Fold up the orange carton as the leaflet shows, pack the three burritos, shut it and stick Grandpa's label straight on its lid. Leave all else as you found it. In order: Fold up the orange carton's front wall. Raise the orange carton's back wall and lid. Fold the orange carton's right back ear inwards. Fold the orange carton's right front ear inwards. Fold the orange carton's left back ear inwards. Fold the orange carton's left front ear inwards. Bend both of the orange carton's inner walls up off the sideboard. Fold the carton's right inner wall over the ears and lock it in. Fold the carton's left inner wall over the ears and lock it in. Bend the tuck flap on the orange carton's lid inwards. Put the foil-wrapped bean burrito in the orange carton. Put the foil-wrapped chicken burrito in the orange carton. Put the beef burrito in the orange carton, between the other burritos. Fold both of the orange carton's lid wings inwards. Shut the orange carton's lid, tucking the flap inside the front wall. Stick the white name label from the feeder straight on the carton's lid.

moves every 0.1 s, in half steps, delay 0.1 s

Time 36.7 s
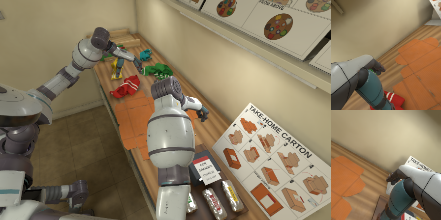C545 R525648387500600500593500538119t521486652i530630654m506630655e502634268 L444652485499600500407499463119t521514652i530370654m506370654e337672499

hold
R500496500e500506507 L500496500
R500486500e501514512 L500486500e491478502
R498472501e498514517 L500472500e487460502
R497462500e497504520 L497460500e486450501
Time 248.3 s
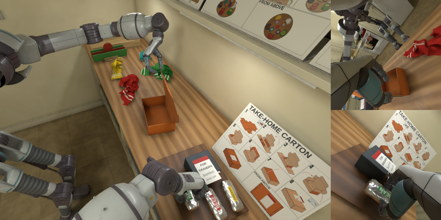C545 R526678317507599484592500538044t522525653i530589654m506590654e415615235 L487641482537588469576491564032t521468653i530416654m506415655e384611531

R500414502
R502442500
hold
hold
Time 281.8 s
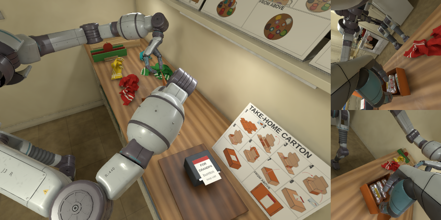C545 R500644399518597515429502570033t521532653i530584654m505585654e454614285 L487641482537587469576491564032t521468653i530416654m506415655e384611531

R520492480511464489500t500499500i500501500m501500500
R522492482513464489500t500499500i500501500e502498504
R524494482513464489500i500502500m500501500
R526494482511464489500
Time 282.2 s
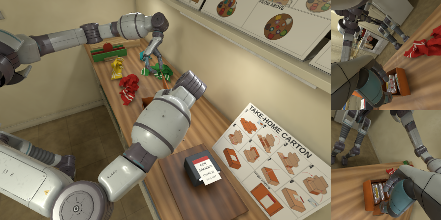C545 R505642395520594529413503550032t521532653i530584654m506584654e454616285 L487641482537587469576491564032t521468653i530416654m506415655e384611531

R524496482511464489500
R524494480513466491500
R524494482511468491500
R515496489507480493500
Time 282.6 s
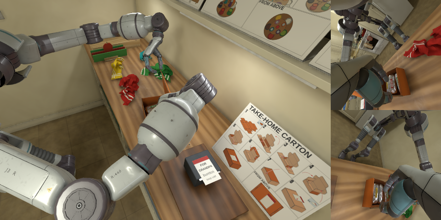C545 R510640391517589543404506527032t521532653i530584654m506585654e455616287 L487641482537588469576491564032t521468653i530416654m506415655e384611531

hold
hold
R500500500498500500500
hold
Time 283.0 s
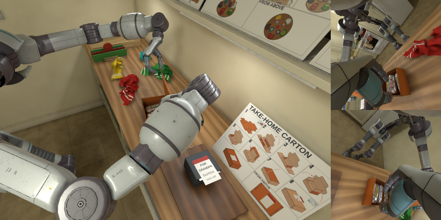C545 R511640391517588545402508521032t521532653i530584654m506585654e455616288 L487641482537587469576491564032t521468653i530416654m506415655e384611531

hold
R505524514498500500500 L511526491502498502500
R508546527496502500500e506510523 L524552482504498504500
R511560533494502501500e508514529 L530566478504498504500
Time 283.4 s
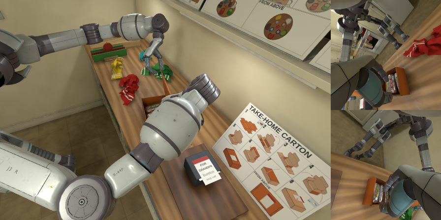C545 R511643393517588544402508520032t521532653i530584654m506585654e455616290 L488644480536588470576491565032t521468653i530416654m506415655e385611530

R515554531494502501500e507512531 L530558482504498504500
R510552529494500501500e507514533 L524554482506498504500
R506542523t500501500m500499500 L517544483506498503500t500498500i500501500m500502500
R503530516496502500500t500504500i500496500m500496500 L507526487504498502500t500495500i500504500m500505500
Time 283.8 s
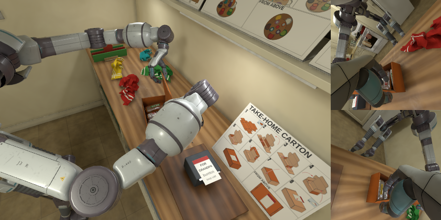C545 R514654399516590540402508521032t521532653i530584654m506584654e457619296 L494657477533590473575492565032t521468653i530416654m506415655e391616525

R501518508 L499510494m500505500
R498506504498502500500t500504500m500496500 L496500498502496500500t500496500i500504500m500505500
R494504501498502500500t500503500i500496500m500496500 L494502499t500496500i500504500m500505500
R494500499498504500500t500503500i500496500m500496500 L494500497500498500500i500504500m500505500
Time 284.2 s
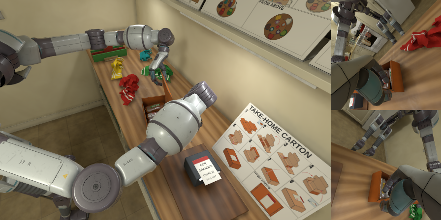C545 R514658400516591538403508522024t522536653i530581654m506580654e457621299 L494659475533591475574492567022t521463653i530420654m506421655e392617524

R494500499t500503500m500495500 L494500497500498502500t500496500i500504500m500505500
R496500500500502500500t500503500i500496500m500495500 L496500498502496502500t500496500i500504500m500505500
R496502500500502500500t500503500i500496500m500495500 L496500498t500501500i500504500m500505500
R494500499498504500500t500503500i500496500m500495500 L496500498500498500500i500504500m500506500
